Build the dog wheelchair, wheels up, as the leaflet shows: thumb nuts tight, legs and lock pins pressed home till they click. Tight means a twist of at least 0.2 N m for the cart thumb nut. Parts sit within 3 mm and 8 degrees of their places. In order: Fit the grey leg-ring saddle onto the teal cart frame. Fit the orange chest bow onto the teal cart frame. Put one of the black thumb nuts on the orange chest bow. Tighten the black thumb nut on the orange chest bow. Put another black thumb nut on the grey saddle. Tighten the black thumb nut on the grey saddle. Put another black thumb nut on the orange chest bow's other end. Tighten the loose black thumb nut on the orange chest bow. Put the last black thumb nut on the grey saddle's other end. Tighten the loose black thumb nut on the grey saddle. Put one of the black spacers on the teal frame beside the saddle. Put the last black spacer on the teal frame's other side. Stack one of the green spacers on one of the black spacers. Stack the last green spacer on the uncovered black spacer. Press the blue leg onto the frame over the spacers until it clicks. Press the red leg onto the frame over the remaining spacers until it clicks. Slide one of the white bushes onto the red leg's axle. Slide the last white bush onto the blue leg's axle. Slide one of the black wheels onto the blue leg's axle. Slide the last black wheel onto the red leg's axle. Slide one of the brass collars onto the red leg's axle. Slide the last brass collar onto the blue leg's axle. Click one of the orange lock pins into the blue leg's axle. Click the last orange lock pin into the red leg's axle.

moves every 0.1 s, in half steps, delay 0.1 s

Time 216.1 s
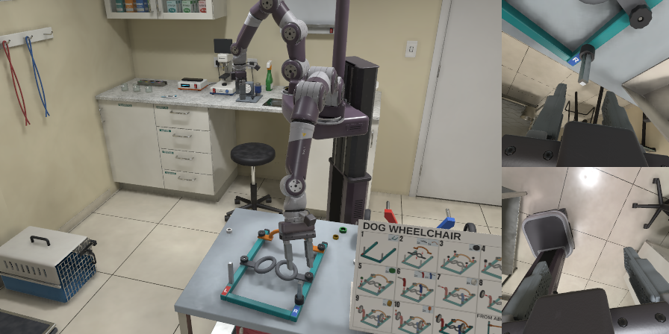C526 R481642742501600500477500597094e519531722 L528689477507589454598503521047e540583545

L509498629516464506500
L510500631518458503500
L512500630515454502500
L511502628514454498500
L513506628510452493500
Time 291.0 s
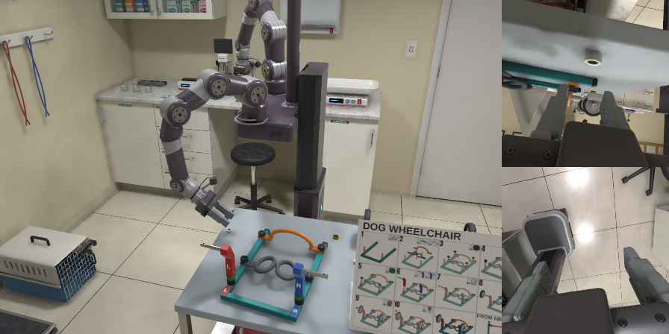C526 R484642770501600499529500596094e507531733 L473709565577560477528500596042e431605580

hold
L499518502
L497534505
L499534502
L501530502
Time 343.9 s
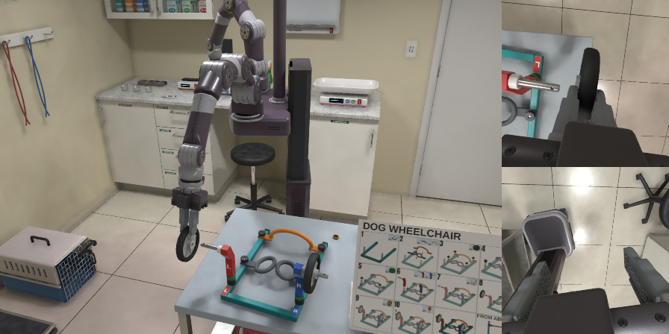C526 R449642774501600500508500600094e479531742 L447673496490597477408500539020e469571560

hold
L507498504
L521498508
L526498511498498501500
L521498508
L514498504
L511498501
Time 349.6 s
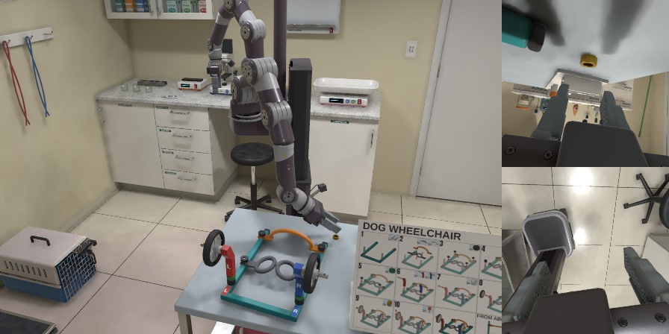C526 R449642774501600500508500600094e479531742 L572710554579561499502500600042e516609573

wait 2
L498498501
L498500499
L498500499
hold
L498498501
hold
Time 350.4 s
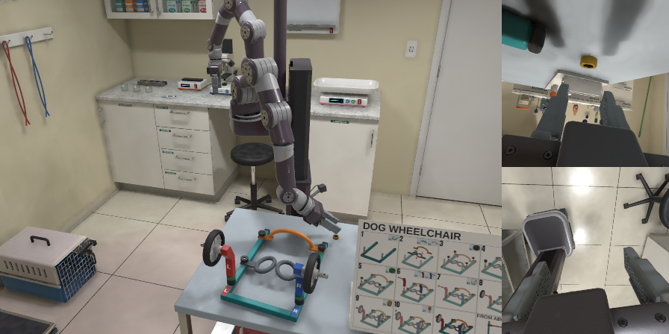C526 R449642774501600500508500600094e479531742 L571710554579561499502500600042e516609573

L498500501
L501516498
L503532497
L502534499
L500528500
L498522501
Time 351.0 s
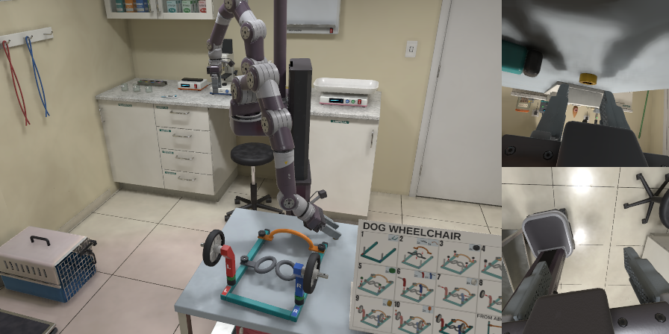C526 R449642774501600500508500600094e479531742 L572717553580561499502499600042e516615573

L496516501
L498506501
hold
hold
L498500501500502500460
L498500501500502500460
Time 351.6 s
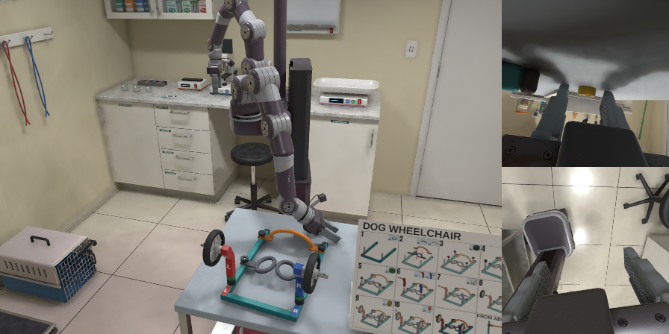C526 R449642774501600500508500600094e479531742 L572719553580561499502500600042e516618573

L498500501500500500460
L499498502500500500479
hold
hold
hold
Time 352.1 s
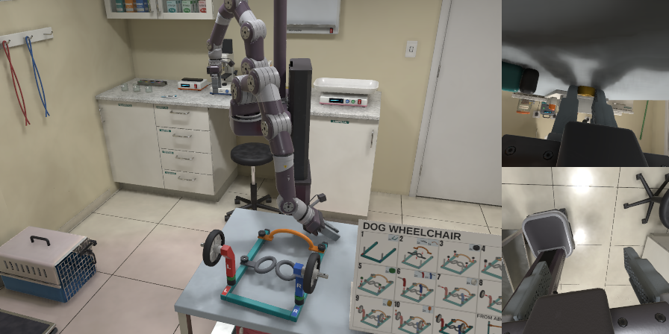C526 R449642774501600500508500600094e479531742 L572719553579561498503500600021e516618573

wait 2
L500476500498498499500
L496454499494496500500
L481442493486492502500
L464436486476488503500
L443432476466482504500
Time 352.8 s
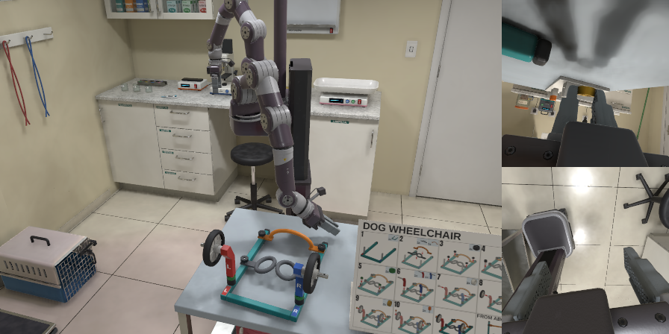C526 R449642774501600500508500600094e479531742 L570711552579561497500506600021e515610573

L426432468456476507500
L418434464451470511500
L416432463446468514500
Re500502500 L418432462443466517500e447432512
Re500504500 L420434463441462518500e452434508
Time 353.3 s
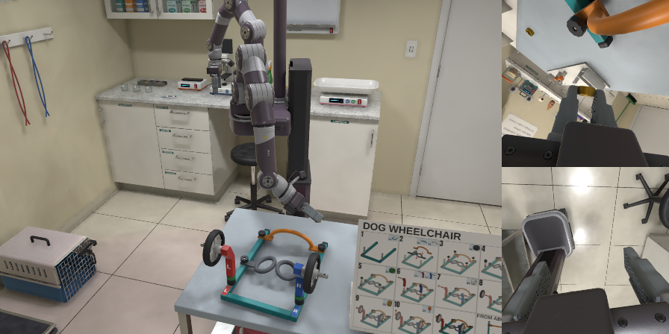C526 R449642774501600500508500600094e479531742 L550693543576564487476545586021e501591575

Re500504500 L421438465441462520500e455440511
L420442463442462522500
L420448463445460525500
L420454463445460527500
Re500502500 L415460461445458527500e463468509
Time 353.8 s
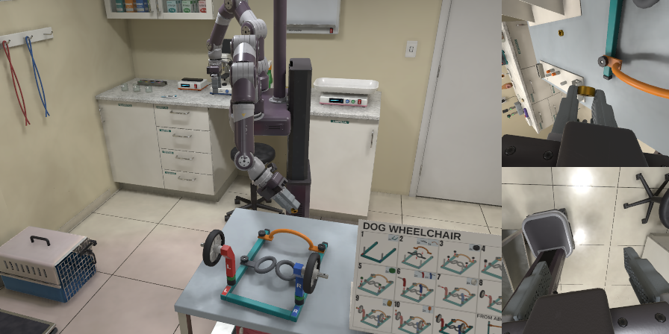C526 R449642774501600500508500600094e479532742 L526675532568569476438572530021e487574581

L413466461446458529500
L410472458448458530500
L408478459451456531500
L406486457452456533500
L401492457452456533500
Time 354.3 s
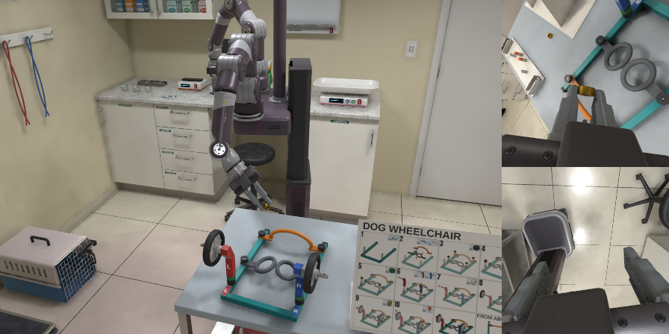C526 R449642774501600500508500600094e479532741 L504667522562572468421556473021e479571582

L397496456454456535500
L394498453455456537500
L394500453458456535500
L393500455462458532500
Re500502500 L397500456467464529500e450526473
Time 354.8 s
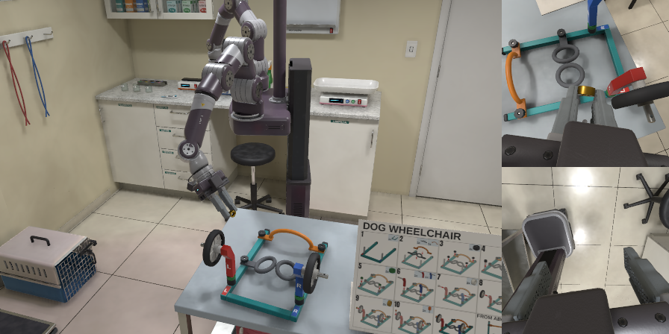C526 R449642774501600499508500600094e479532742 L473666508553575461437505423021e465580578

L404500458473470527500e449518469
Re500502500 L421506467479478521500e457518473
Re500502500 L441514476484484515500e463518475
L466520485489488512500e476516482
L484524494492492509500e489518491
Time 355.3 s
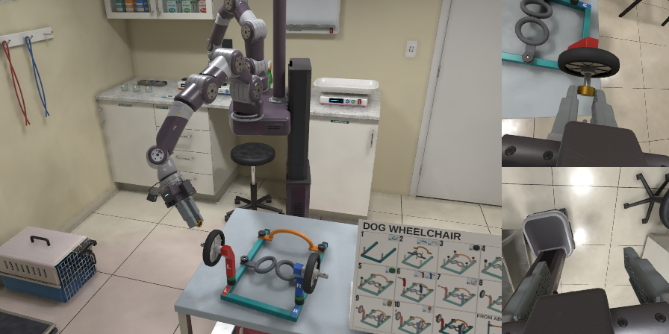C526 R449642774501600499508501600094e479532741 L452668499549576458458479412021e455585571

L496520499495496506500e494514495
L501510502
L501502502
hold
hold
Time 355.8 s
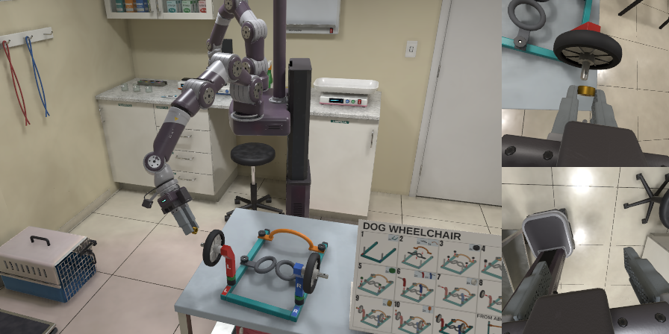C526 R449642774501600500508500600094e480532741 L450673498547577457462474411021e453588570

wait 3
L505496503
hold
hold
L502498501
hold
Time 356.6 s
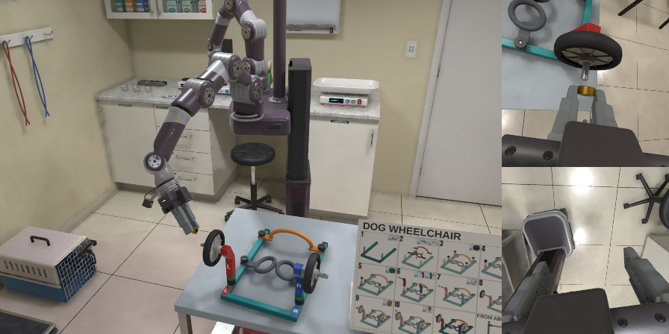C526 R449642774501600500508500600094e479532741 L450673498548577457462474411021e453588570

L502500501
L504514499
L507528494498498501500
L509538489
L507538488
L506528492
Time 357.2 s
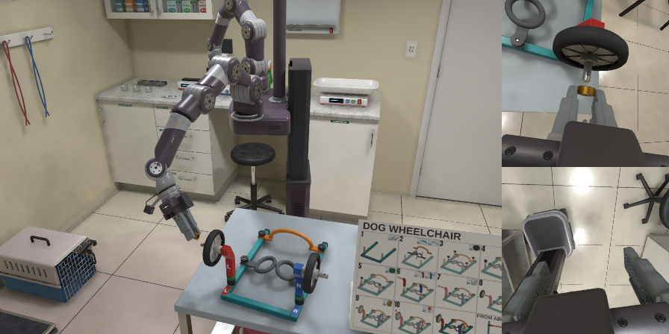C526 R449642774501600500508500600094e479532741 L451678497548577458463474411021e453593568

L505514496
L506504498
L510498499
L512498498
L512498498
